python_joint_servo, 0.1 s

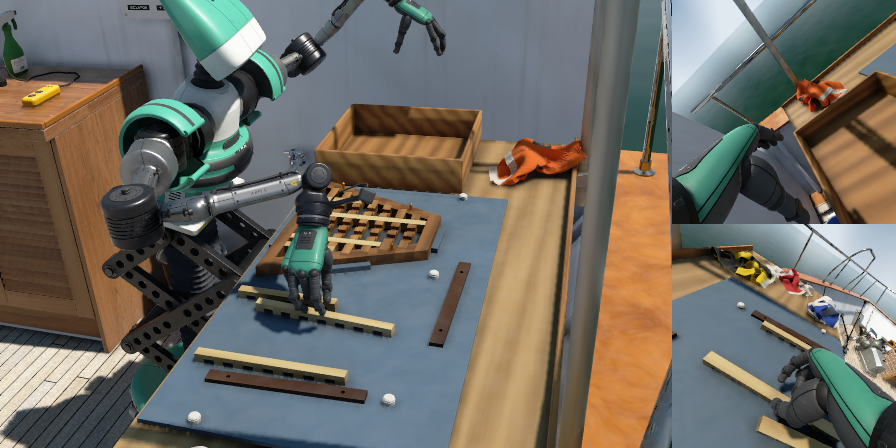R joints 101 75 -84 111 55 -110 124, 499 -435 904, 14 -1 -99, -4 -100 1, 6, tips 15 30 124, 21 68 125, 6 34 76, -12 69 122, -19 33 63. L joints 57 83 0 99 84 -98 9, 462 473 1101, 0 0 -100, -100 0 0, 96, tips 15 12 123, 21 -106 124, 4 -106 125, -12 -107 122, -28 -104 102. Torso joints 165. Base. Camera 923 -1483 1677, -31 82 -48, 95 32 -6
right.servo_j([1.766, 1.312, -1.472, 1.939, 0.967, -1.914, 2.160])
right.gripper.move(0.006)
right.move_thumb(0.015, 0.030, 0.124)
right.move_index(0.021, 0.068, 0.125)
right.move_middle(0.006, 0.034, 0.076)
right.move_ring(-0.012, 0.069, 0.122)
right.move_little(-0.019, 0.033, 0.063)
left.servo_j([0.993, 1.444, 0.001, 1.730, 1.465, -1.709, 0.161])
left.gripper.move(0.096)
left.move_thumb(0.015, 0.012, 0.123)
left.move_index(0.021, -0.106, 0.124)
left.move_middle(0.004, -0.106, 0.125)
left.move_ring(-0.012, -0.107, 0.122)
left.move_little(-0.028, -0.104, 0.102)
torso.move(0.165)
base.move(0.000, 0.000, 0.000)

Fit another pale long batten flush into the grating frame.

right.servo_j([1.743, 1.313, -1.479, 1.935, 0.966, -1.893, 2.168])
right.move_thumb(0.015, 0.031, 0.124)
left.servo_j([0.995, 1.443, -0.001, 1.730, 1.465, -1.709, 0.162])
